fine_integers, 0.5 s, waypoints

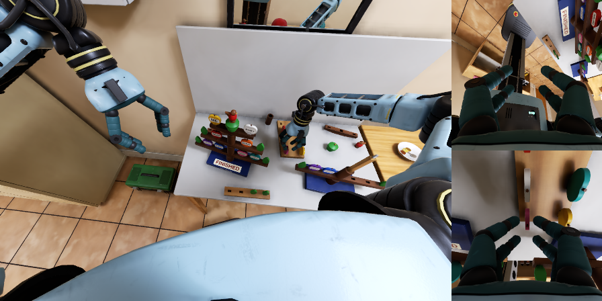R 400 -384 79, -16 6 -98, -32 -95 0, 20, tips 19 -18 131, 19 18 131, -19 18 131, -19 -18 131. L 343 97 390, -37 -20 -91, 48 -88 0, 43, tips 19 29 131, 19 -30 131, -19 -30 131, -19 29 131. Base. Head -14 60. Camera 118 -17 661, 48 -12 -87, -24 -97 0
39968,-38391,7890,-30616,4974,2668,1968,1857,-1824,13094,1857,1764,13074,-1857,1773,13064,-1857,-1839,13108,34263,9673,39007,28726,7409,-6395,4274,1859,2933,13097,1857,-2962,13117,-1857,-2967,13097,-1857,2908,13069,0,0,0,-2430,10487

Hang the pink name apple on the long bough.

40004,-38516,4284,-30621,4940,2645,1924,1857,-1829,13091,1857,1715,13067,-1857,1780,13059,-1857,-1847,13103,34277,9676,38997,28717,7404,-6407,4287,1859,2928,13094,1857,-2966,13111,-1857,-2916,13136,-1857,2883,13071,-4,2,1,-2432,10480
